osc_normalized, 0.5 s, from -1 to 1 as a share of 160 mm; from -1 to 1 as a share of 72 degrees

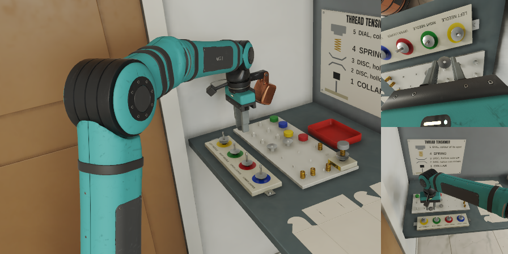R 590 510 84, 0 0 -100, -2 100 0, 31. Camera 163 -444 600, 24 87 -43, 94 -32 -14

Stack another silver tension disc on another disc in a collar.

[-0.171, -0.121, -0.107, 0.000, 0.000, 0.000, 0.54]
